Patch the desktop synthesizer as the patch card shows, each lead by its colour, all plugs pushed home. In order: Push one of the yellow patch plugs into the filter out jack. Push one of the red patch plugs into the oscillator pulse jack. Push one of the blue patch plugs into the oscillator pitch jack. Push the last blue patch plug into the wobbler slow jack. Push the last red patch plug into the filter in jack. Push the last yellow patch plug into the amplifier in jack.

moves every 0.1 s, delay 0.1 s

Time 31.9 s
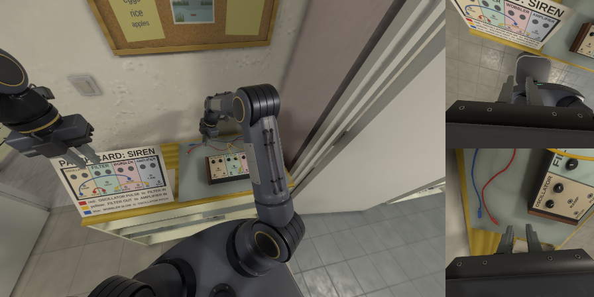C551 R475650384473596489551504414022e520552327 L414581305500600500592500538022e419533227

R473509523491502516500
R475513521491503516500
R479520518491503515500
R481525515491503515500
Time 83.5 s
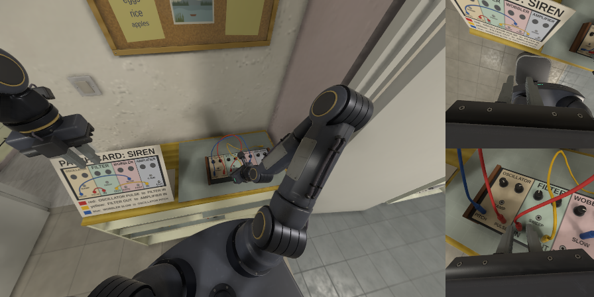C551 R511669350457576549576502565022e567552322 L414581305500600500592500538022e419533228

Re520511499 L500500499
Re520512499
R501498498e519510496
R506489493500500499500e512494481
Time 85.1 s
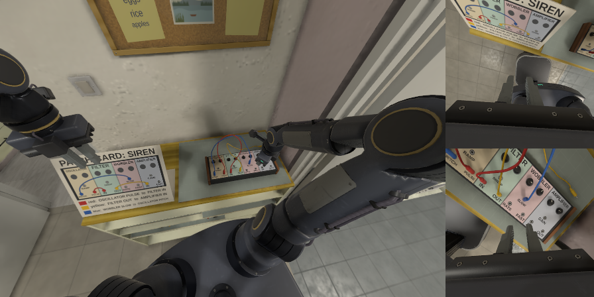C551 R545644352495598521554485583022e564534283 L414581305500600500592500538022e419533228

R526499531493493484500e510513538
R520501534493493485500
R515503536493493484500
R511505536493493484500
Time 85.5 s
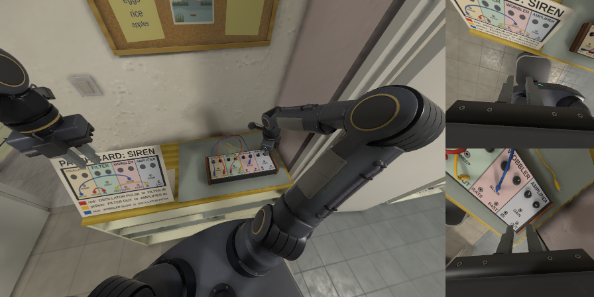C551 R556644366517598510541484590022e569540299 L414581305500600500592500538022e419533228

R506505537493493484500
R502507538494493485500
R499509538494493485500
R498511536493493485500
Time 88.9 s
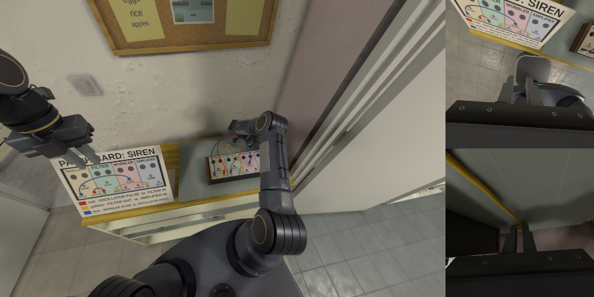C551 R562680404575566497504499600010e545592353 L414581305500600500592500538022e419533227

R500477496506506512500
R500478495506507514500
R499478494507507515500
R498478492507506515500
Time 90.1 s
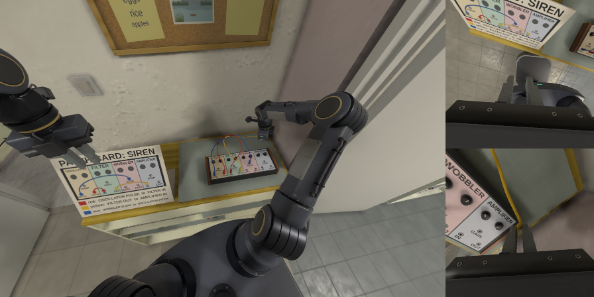C551 R560657392523597509538483591010e572558325 L414581305500600500592500538022e419533227

R496495476507507515500
R496497477507506515500
R496499477507506516500
R496499476507507516500
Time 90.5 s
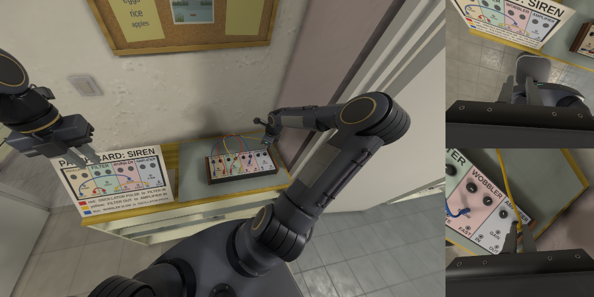C551 R558655381499598520552484584010e577551312 L414581305500600500592500538022e419533228

R495499476507507515500
R495500476507506515500
R496501476507506515500
R496502477507506515500
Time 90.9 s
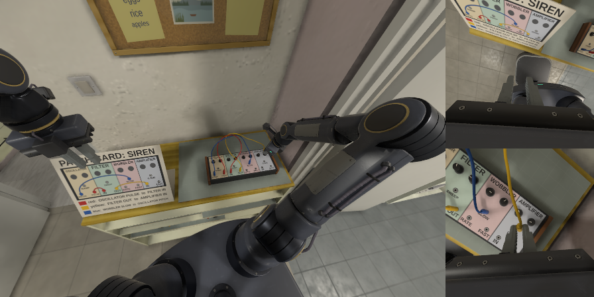C551 R556655372481594530562488577010e581546300 L414581305500600500592500538022e419533228

R495504477507507516500
R496506478507507515500
R498508480507506514500
R499510484506505511500
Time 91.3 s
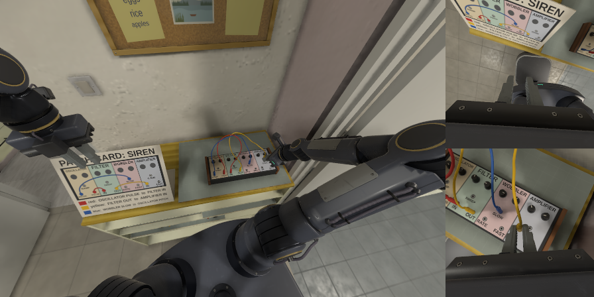C551 R554657362463582543573496569010e590549288 L414581305500600500592500538022e419533228

R499512489503503506500
R498511493501501503500
hold
hold
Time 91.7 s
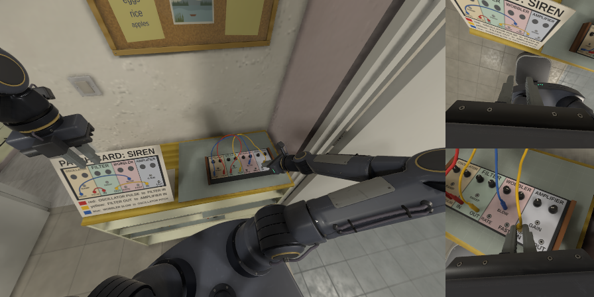C551 R553662358458576548575500566009e601559282 L414581305500600500592500538022e419533228

hold
hold
R501503500502498499500
R501506500503497499500
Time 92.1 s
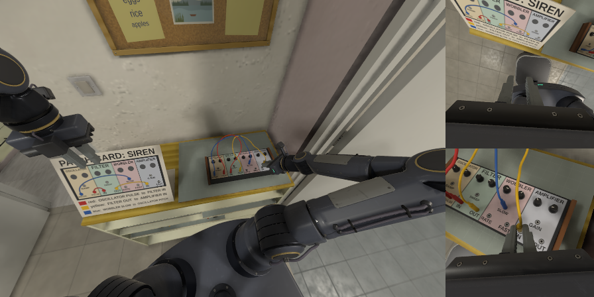C551 R554662358458577548575499566009e602559282 L414581305500600500592500538022e419533228

R500505499
R500504499
R499505499
R499506499
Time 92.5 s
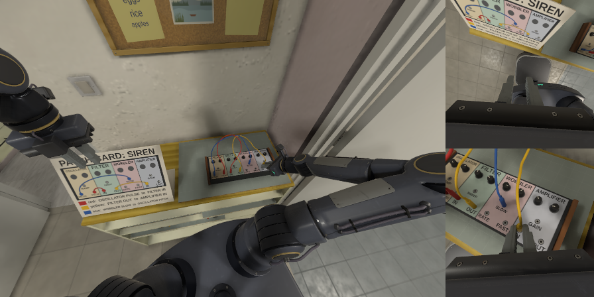C551 R554665358457576549574498568009e604563282 L414581305500600500592500538022e419533228

hold
hold
hold
R500504499
R501508499499500499500
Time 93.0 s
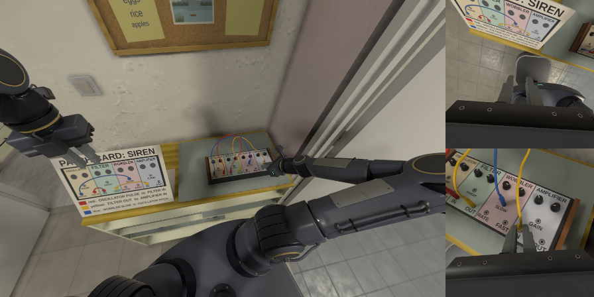C551 R554666358457575549574498568009e605564283 L414581305500600500592500538022e419533228

R501509499
R501510499498500499500
R501511499497500498500
R501512499
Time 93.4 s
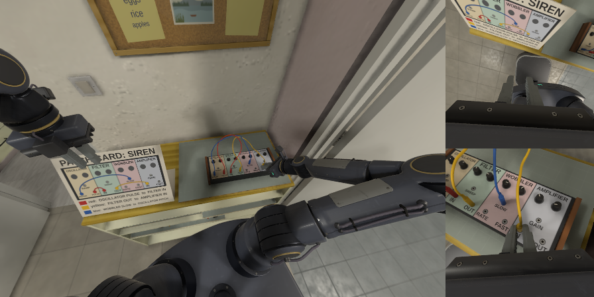C550 R554668359457575549573497568009e607566285 L414581305500600500592500538022e419533228

R501512499497501498500
R501514499
R501512499
R501501501500500500500
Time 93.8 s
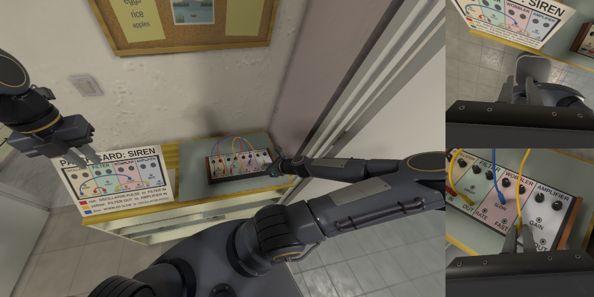C550 R554668359457576549573497568009e606566286 L414581305500600500592500538022e419533229

hold
R500501501
hold
hold
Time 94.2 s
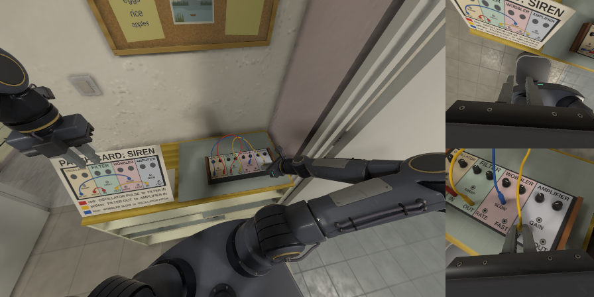C551 R554668358457576549573498568009e606566285 L414581305500600500592500538022e419533228

hold
R500502501500501499500
hold
hold
R501502501500500499513
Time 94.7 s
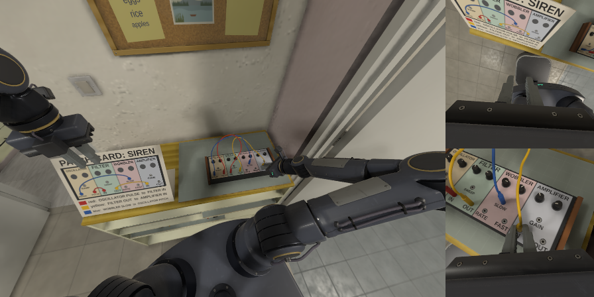C551 R554668358457576549573498568009e606565285 L414581305500600500592500538022e419533228

hold
hold
hold
hold
hold
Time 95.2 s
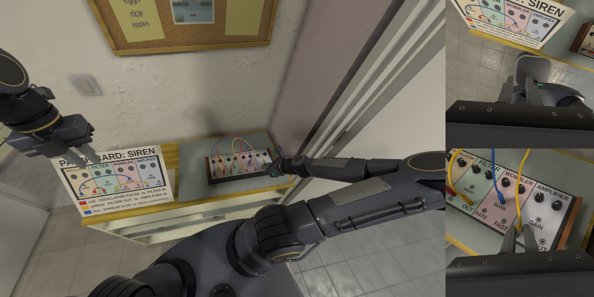C551 R554668359458576549573497568021e606565285 L414581305500600500592500538022e419533228

R500498498
R504489493
R509479488498500498500
R512469485495500495500
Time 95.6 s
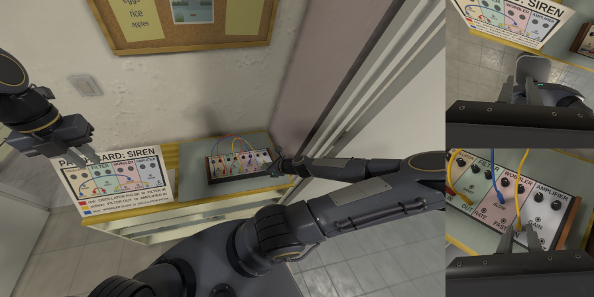C551 R555667358458576549573497568022e605564283 L414581305500600500592500538022e419533228

R512463485492500492500
R509469487491500493500
R506477491493500495500e447463505
R505481493494500496500e429463520
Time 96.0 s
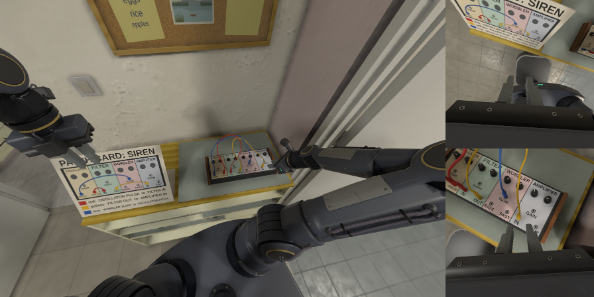C551 R560653352466585540573497568022e587545277 L414581305500600500592500538022e419533228

R503481494495500496500e418469528
R504476495495500495500e416480524
R505466494493500493500e424488510
R505464493492500493500e444495497
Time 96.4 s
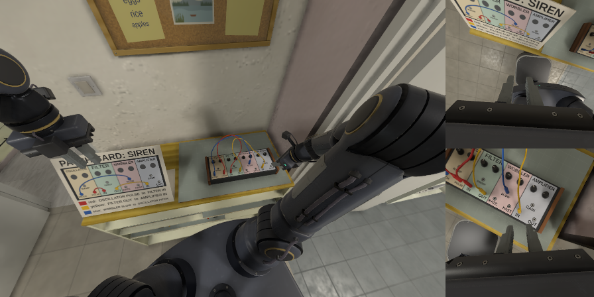C551 R562646349471590533573498568022e552532286 L414581305499600500592501538022e419533228

R504470494493500494500e467498492
R503483496495500496500e485499494
R502494498
hold
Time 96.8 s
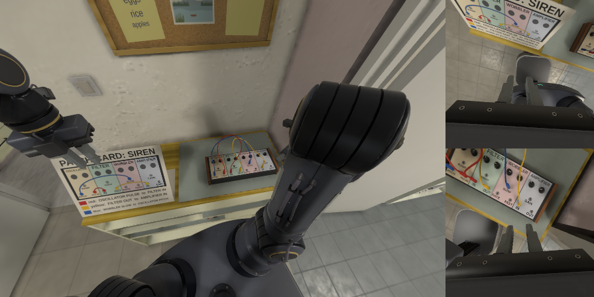C551 R563632347481595523573498568022e535530284 L414581305500600500592500538022e419533228

hold
hold
hold
R501501499
hold
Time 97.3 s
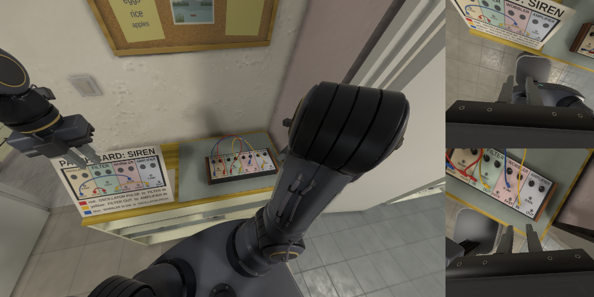C551 R563632347481596523573498568022e535530284 L414581305500600500592500538022e419533228

hold
hold
hold
hold
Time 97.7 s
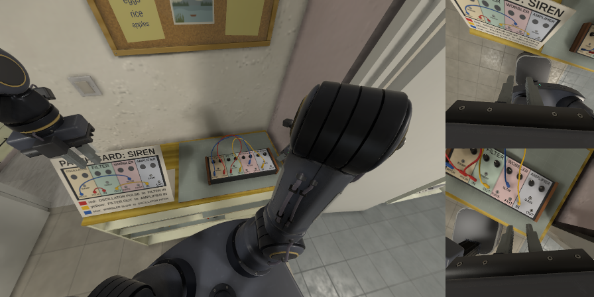C551 R564632347481596523573498568022e535530284 L414581305500600500592500538022e419533228

hold
hold
hold
hold
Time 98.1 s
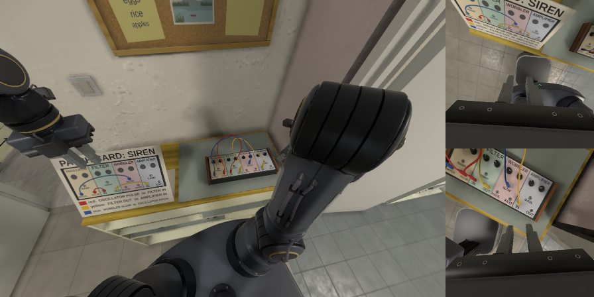C551 R564632347481596523573498568022e535530284 L414581305500600500592500538022e419533228

hold
hold
hold
hold
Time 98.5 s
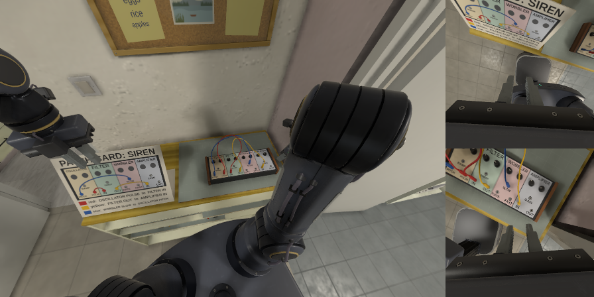C551 R564632347481596523573498568022e535530284 L414581305500600500592500538022e419533228

done
